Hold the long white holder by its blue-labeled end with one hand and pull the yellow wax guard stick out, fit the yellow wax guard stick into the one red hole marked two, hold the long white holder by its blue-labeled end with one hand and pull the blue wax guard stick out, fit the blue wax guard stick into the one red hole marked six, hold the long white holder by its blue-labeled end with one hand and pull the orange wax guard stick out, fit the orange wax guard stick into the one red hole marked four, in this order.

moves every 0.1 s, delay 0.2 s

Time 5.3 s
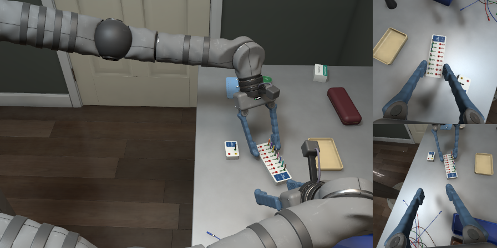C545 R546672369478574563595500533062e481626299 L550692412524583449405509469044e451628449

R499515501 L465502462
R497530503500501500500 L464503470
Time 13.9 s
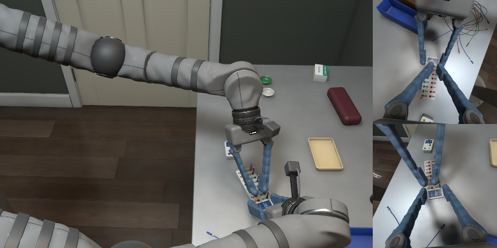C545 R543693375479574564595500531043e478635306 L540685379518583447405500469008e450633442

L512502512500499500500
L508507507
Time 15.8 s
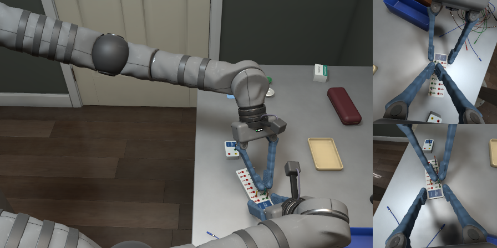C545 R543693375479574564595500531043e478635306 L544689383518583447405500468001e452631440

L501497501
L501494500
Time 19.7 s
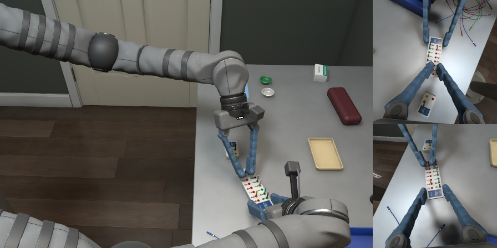C545 R543693375479574564595500531043e478635306 L534689394518583447405500468008e443639455

L500490500e501499500
L501487500
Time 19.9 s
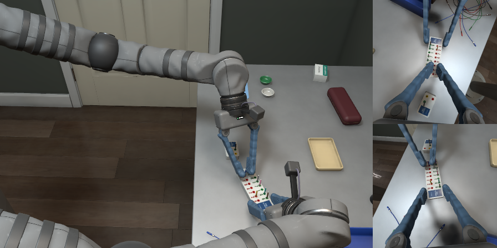C545 R543693375479574564595500531043e478635306 L534689394518583447405500468008e444639455

L502485501
L507487507
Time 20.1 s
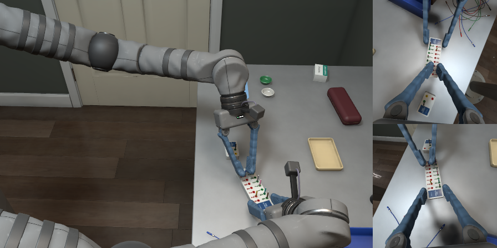C545 R543693375479574564595500531043e478635306 L534687394518583447405500468008e444639455

L513490514
L514496516
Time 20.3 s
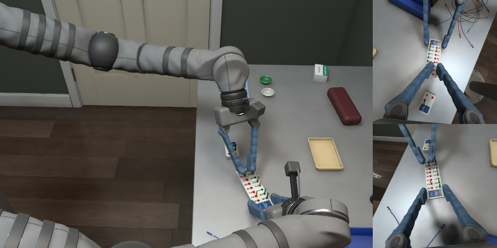C545 R543693375479574564595500531043e478635306 L535685394518583447405500468008e444638456

L512502512
L507507507
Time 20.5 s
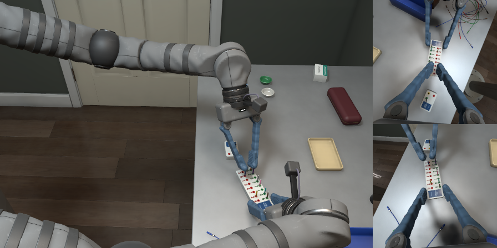C545 R543693375479574564595500531043e478635306 L537683396518583447405500468008e446635456

L504510503
L502512501
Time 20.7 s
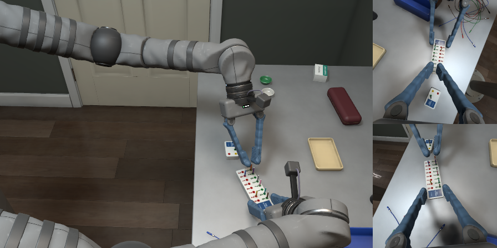C545 R543693375479574564595500531043e478635306 L538684398518583447405500468008e446634455

L501511500
L501510501
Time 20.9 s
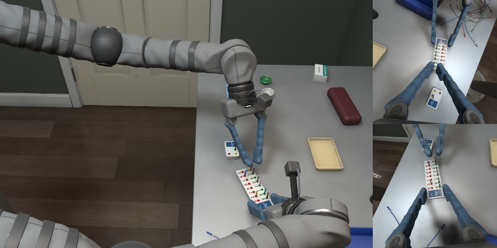C545 R543693375479574564595500531043e478635306 L539686399518583447405500468008e446635454

L501509501
hold
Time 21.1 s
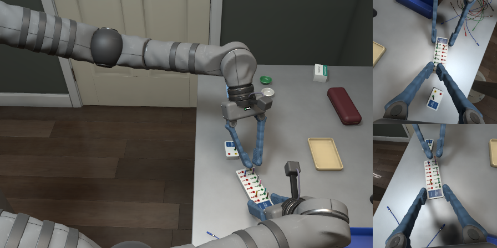C545 R543693375479574564595500531043e478635306 L539687399518583447405500468008e446635454

hold
hold
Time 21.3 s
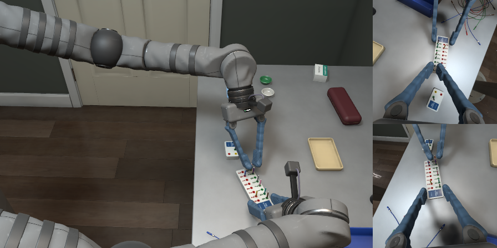C545 R543693375479574564595500531043e478635306 L539689399518583447405500468008e446635454

L500501500
hold
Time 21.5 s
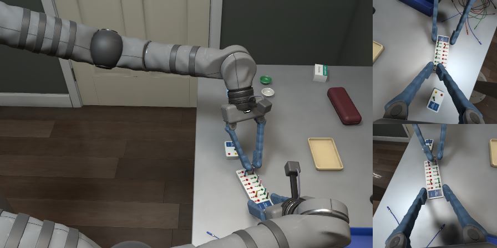C545 R543693375479574564595500531043e478635306 L539689399518583447405500468008e446636454

hold
L500500500500500500492
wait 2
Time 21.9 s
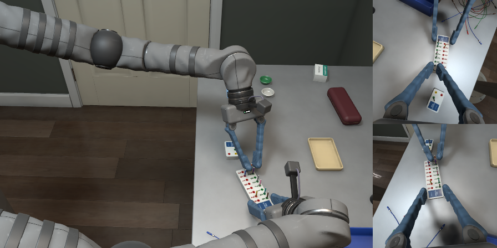C545 R543693375479574564595500531043e478635306 L539689399518583447405500468008e446636454

hold
hold
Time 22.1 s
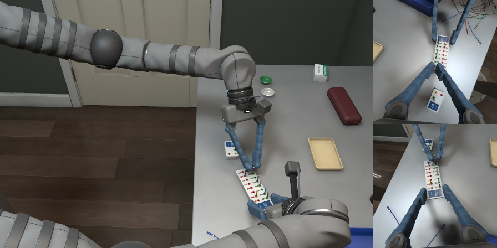C545 R543693375479574564595500531043e478635306 L539689399518583447405500468001e446636454

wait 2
L501498500
L501495500
L501492500
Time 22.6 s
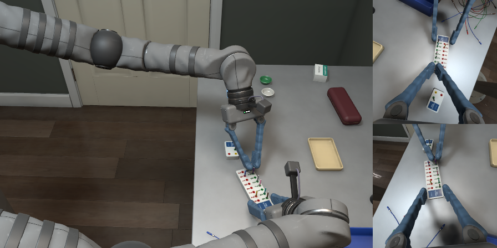C545 R543693375479574564595500531043e478635306 L539689399518583447405500468001e446636454

L500490500
L500489500
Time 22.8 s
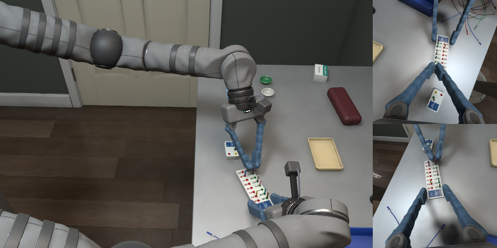C545 R543693375479574564595500531043e478635306 L539688399518583447405500468001e446635454

L500491500
hold
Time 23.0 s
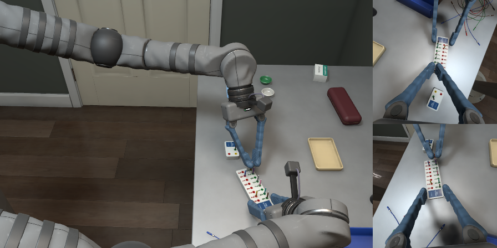C545 R543693375479574564595500531043e478635306 L539686399518583447405500468001e446635455

hold
hold
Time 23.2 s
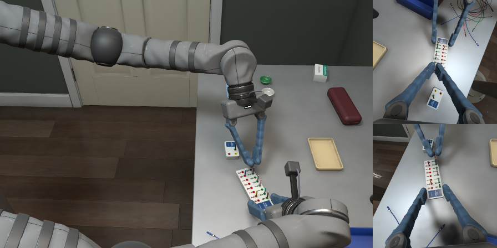C545 R543693375479574564595500531043e478635306 L539685399518583447405500468001e446634455

hold
L498497495
L496495487
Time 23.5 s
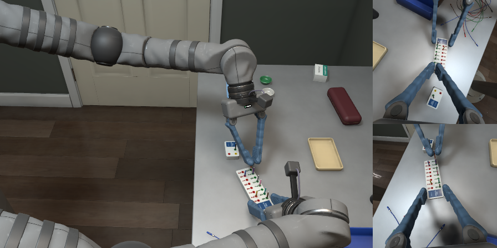C545 R543693375479574564595500531043e478635306 L539685399518583447405500468001e446634455

L498495474
L502498463
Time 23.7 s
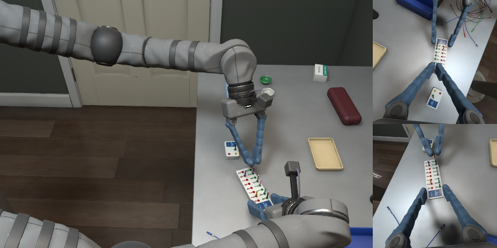C545 R543693375479574564595500531043e478635306 L539684398518583447405500468001e446634455

L501501463e506502475
L499504471
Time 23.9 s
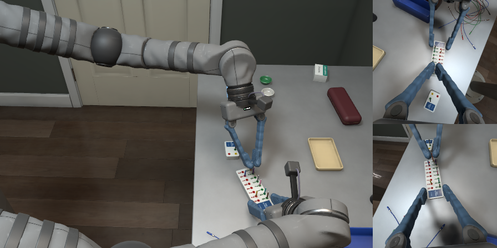C545 R543693375479574564595500531043e478635306 L538683392518583447405500468001e447634452

L497507483
L498509491
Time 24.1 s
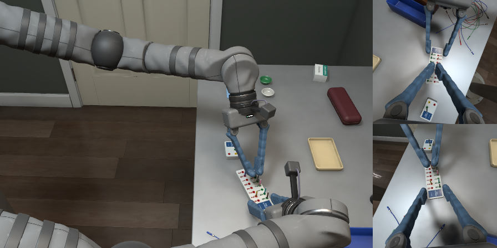C545 R543693375479574564595500531043e478635306 L538684386518583447405500468001e448635449

L499509497
L500509499
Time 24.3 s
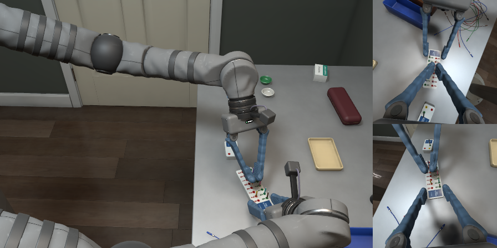C545 R543693375479574564595500531043e478635306 L538685385518583447405500468001e448636448

hold
hold
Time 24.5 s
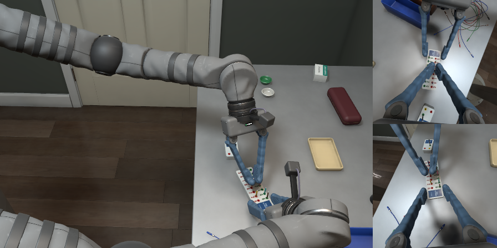C545 R543693375479574564595500531043e478635306 L538686385518583447405500468001e447636447

hold
hold
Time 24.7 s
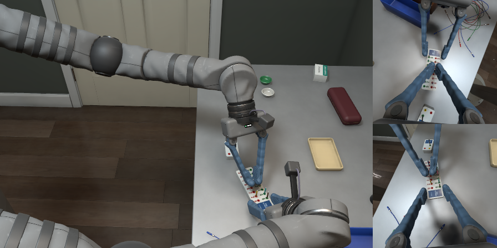C545 R543693375479574564595500531043e478635306 L538687385518583447405500468001e447637447

hold
L500504500
L500507500
L500509500
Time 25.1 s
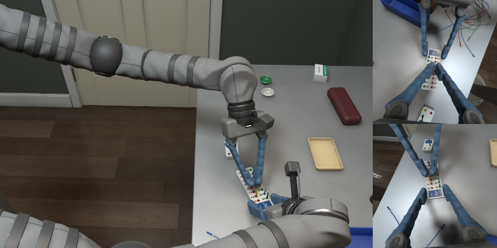C545 R543693375479574564595500531043e478635306 L538687385518583447405500468001e447637447

L500509500
L500507500
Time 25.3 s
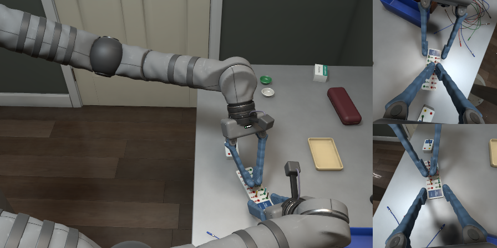C545 R543693375479574564595500531043e478635306 L538688385518583447405500468001e447637447

hold
hold
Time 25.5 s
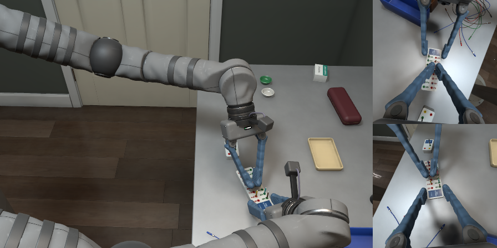C545 R543693375479574564595500531043e478635306 L538689385518583447405500468001e447637447

L500503500
L500502500501500501510
L500502500501500501503
hold
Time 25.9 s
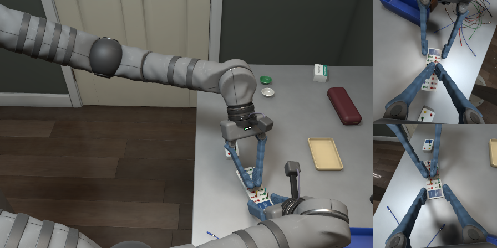C545 R543693375479574564595500531043e478635306 L538689385518583447405500468001e447637447

L500502500500500500500
hold
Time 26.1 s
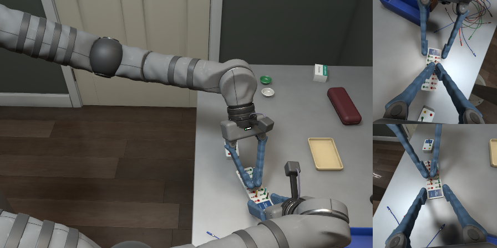C545 R543693375479574564595500531043e478635306 L538689385518583447405500468006e447637446

L500499500
R499506500 L500498500
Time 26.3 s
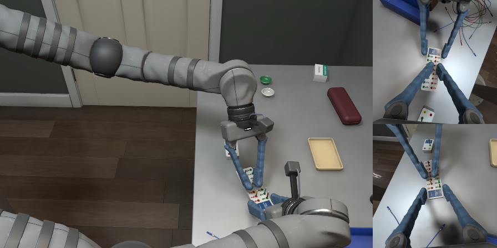C545 R543693375479574564595500531043e478635306 L538690385518583447405500468008e447637447

R500503500 L500494500
R500501500 L501490500
